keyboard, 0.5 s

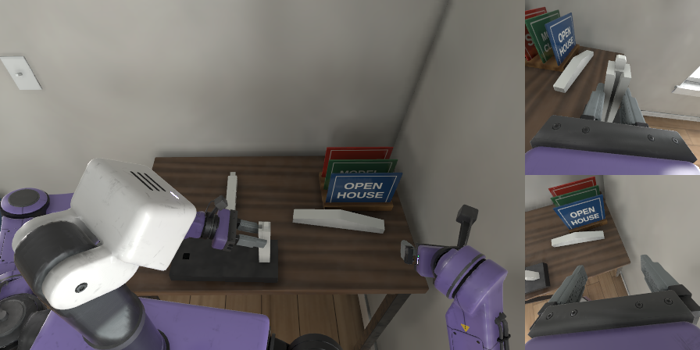R 333 627 350, 21 75 63, 97 -11 -20, 94. L -9 794 488, 94 34 -2, -2 1 -100, 29. Base. Camera 939, -1 75 66, 100 1 0

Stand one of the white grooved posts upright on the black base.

R> a6 f12 w48 k8 q10 l8 x52 L> f1 w1 z34
